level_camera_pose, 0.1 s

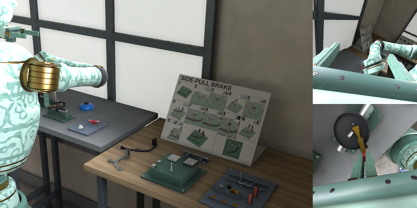R -496 726 1776, -1 100 -1, 31 0 -95, 6. L -569 423 1868, 98 7 -20, -19 -12 -97, 110. Base. Camera 1647, 1 37 93, 100 -2 0
R376681694499600499531500405006 L358606717598507480481488403110 B500500500

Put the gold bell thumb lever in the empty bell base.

R376682694499600499531500405000
